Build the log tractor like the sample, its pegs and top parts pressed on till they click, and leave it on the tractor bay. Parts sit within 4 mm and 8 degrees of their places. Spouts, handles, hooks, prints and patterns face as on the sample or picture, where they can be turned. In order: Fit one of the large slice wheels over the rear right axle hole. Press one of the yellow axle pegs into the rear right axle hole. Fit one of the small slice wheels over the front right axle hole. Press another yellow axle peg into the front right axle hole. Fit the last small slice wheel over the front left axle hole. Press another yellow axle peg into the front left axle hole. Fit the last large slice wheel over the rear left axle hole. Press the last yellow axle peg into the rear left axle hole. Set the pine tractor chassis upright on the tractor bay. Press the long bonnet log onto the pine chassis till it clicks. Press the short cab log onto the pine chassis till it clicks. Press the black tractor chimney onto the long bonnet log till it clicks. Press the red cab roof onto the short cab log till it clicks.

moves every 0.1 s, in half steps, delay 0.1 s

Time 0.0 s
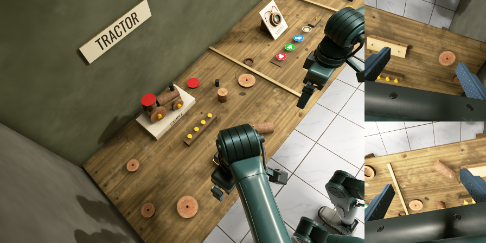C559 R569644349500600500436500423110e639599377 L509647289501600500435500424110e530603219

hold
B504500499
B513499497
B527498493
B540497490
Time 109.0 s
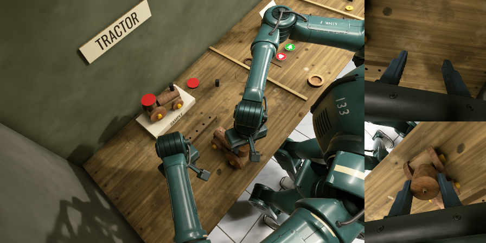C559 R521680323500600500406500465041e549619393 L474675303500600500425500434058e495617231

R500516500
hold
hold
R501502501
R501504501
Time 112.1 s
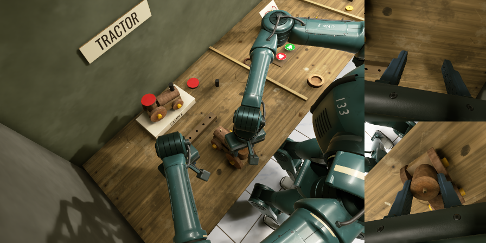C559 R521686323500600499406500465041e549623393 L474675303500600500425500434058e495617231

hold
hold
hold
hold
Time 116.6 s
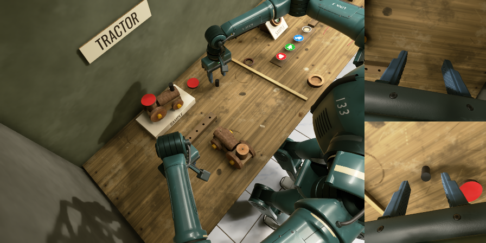C559 R505695411500600500414500449048e577629432 L474675302500600500425500434058e495617231

R499530499
R500534500
R500538500
R499524499
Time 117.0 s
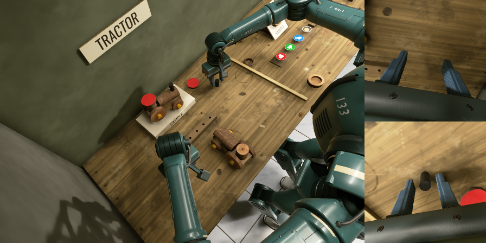C559 R505702411500600500414500449036e577632431 L474675302500600500425500434058e495617231

hold
R500500500
hold
R500500500500500500464
hold
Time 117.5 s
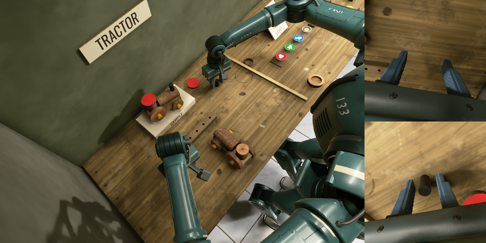C559 R505704410500600500414500449036e576634430 L474675303500600500425500434058e495617231

hold
hold
hold
hold
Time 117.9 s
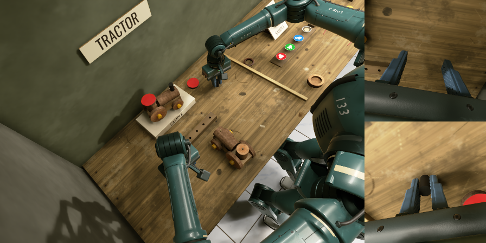C559 R505704410500600500414500449017e576634430 L474675302500600500425500434058e495617231

R500498500
R500484500
R500468497
R500450475
R501440448
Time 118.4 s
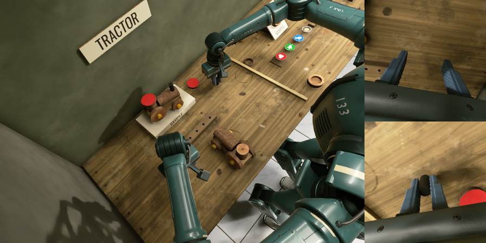C559 R505699410500600500414500449017e577632431 L474675303500600500425500434058e495617231

R499444421e480466486
R499458404
R499464395
R500464397
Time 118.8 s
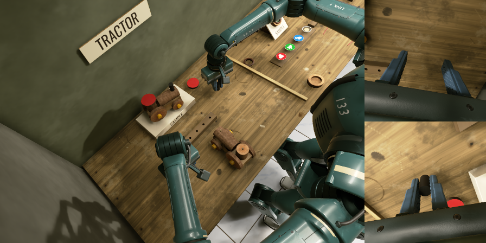C559 R505688391500600501414500449017e572626428 L474675302500600500425500434058e495617231

R500462397
R499462395
R499464393
R500466397
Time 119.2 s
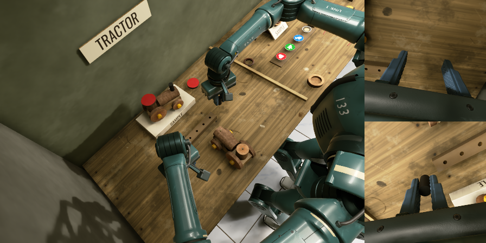C559 R505680368500600500414500449017e564622419 L474675303500600500425500434058e495617231

R500478411
R502490426
R501498456
R500500486
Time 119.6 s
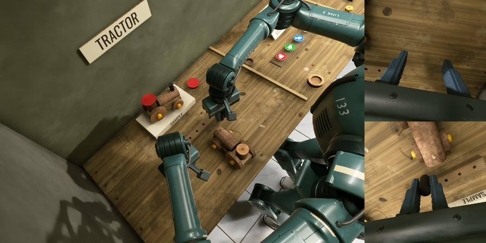C559 R506676350500600500414500449017e556619408 L474675302500600500425500434058e495617231

hold
hold
R498500484
R495502470
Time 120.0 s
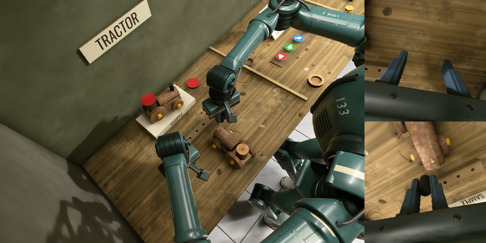C559 R506676349500600500414500449017e555619407 L474675303500600500425500434058e495617231

R494504469
R497508475
R498510484
R498510490
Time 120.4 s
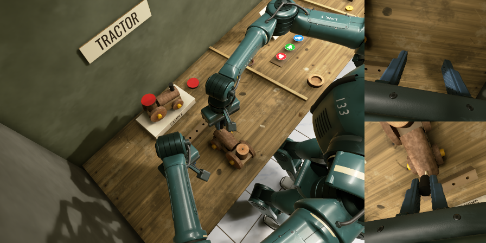C559 R505677343500600500414500449017e553620402 L474675302500600500425500434058e495617231

R499506496
hold
hold
R499502499
R500506497
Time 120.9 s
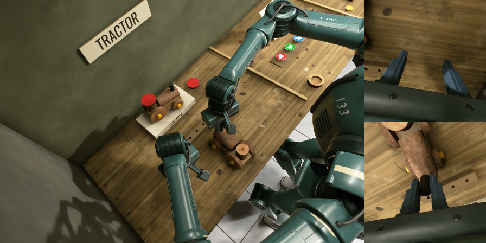C559 R505678342500600500414500449017e552620401 L474675302500600500425500434058e495617231

R500510500
R499514504
R497518503
R500520500
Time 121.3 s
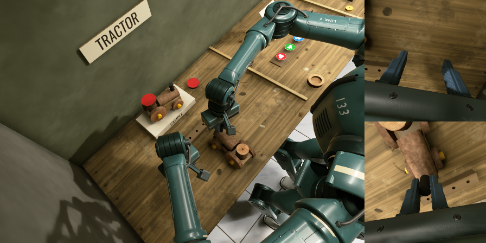C559 R505681342500600500414500449017e552621401 L474675302500600500425500434058e495617231

R501514499
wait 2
R501510499
R501514499
R501516499
R501518499
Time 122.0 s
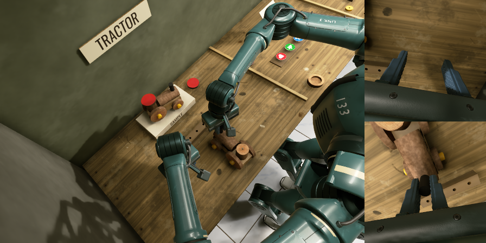C559 R504683342500600500414500449017e552623401 L475675302500600500425500434058e495617231

hold
hold
R500510500
R500502500
R500498500
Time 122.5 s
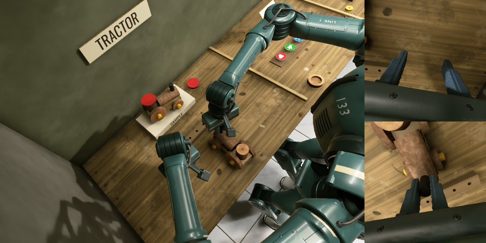C559 R504683342500600500414500449017e552623401 L475675302500600500425500434058e495617231

R501494499
R501492499
hold
hold
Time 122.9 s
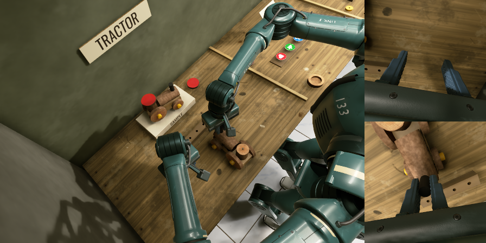C559 R505682342500600500414500449017e552622401 L474675302500600500425500434058e495617231

hold
R500506500
R500510500
hold
hold
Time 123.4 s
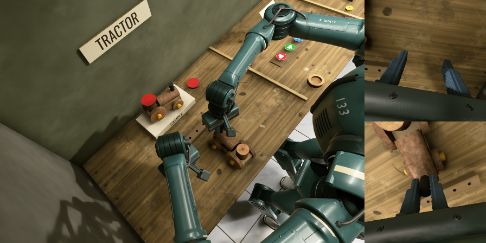C559 R505683342500600500414500449017e552623401 L474675302500600500425500434058e495617231

R500502500500500500510
R500500500
hold
R500492500
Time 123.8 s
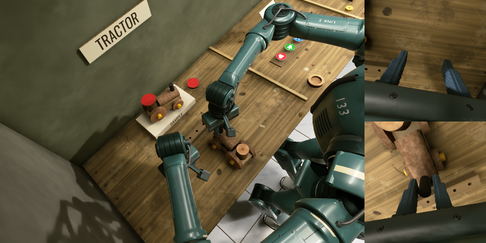C559 R505683342500600500414500449027e552623401 L474675302500600500425500434058e495617231

R499470501
R499446501
R499438501
R500442503
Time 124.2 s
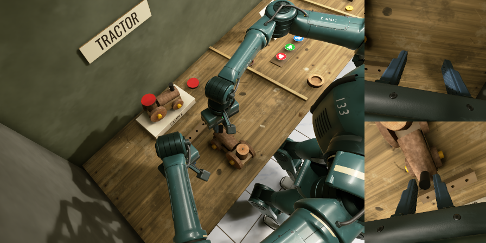C559 R504677342500600500414500449027e552620401 L474675302500600500425500434058e495617231

R500464503
R500488500
hold
hold
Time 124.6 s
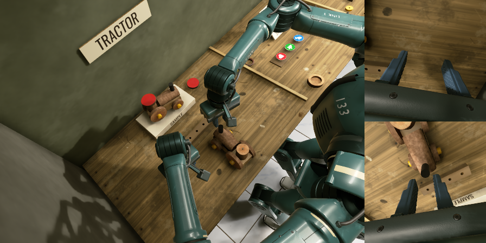C559 R505668343500600500414500449027e553616401 L474675302500600500425500434058e495617231

R500502500500500500473
hold
hold
R500500500
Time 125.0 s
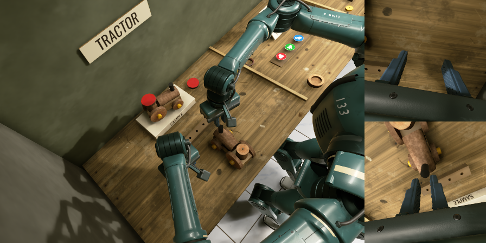C559 R504669342500600500414500449013e553616401 L474675302500600500425500434058e495617231

hold
hold
R500502500
R503510497501500501500
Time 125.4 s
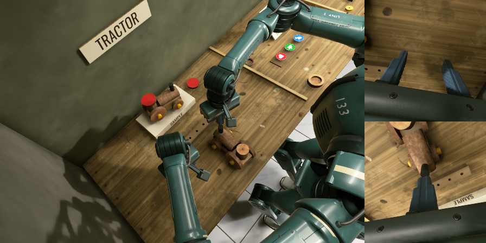C559 R504669342500600500414500449000e553616401 L474675302500600500425500434058e495617231

R503520494504500504500
R503526494504500504500
R504530496503500503500
R503530497
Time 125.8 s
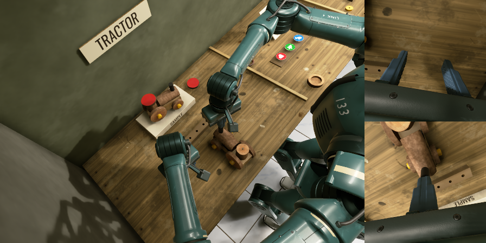C559 R505673342498600503414499449000e552617400 L474675302500600500425500434058e495617231

R500530500
R500530500
R500540500
R500542500
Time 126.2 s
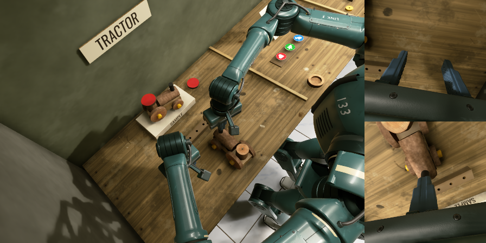C559 R505676341496600503414498450000e552618400 L475674303500600500425500434058e495617231

hold
R503532500
R503518500
R500500500
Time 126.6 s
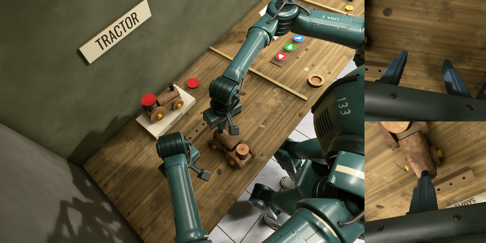C559 R505676341496600503414498449000e552619400 L475675302500600500425500434058e495617231

R500482500
R500464500
R500456500
R500472500
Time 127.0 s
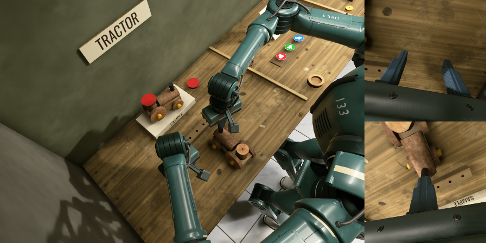C559 R505671341497600503414499449000e552617400 L474675302500600500425500434058e495617231

hold
hold
hold
R497510528501492501540
R496522558504484501540
